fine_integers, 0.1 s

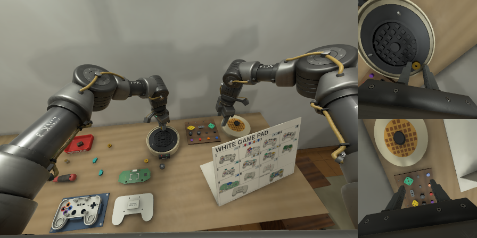R 637 -258 133, 0 0 -100, -99 -11 0, 64. L 639 72 78, 1 1 -100, 80 59 1, 30. Base. Camera 159 -30 698, 65 1 -76, -1 -100 -2
63726,-25844,13285,-23400,20949,33,6420,63942,7221,7832,14145,28038,170,3013,0,0,0

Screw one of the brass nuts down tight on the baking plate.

63512,-25770,13395,-23409,20957,7,6420,63968,7571,7935,14096,28068,167,3013,-14,0,0
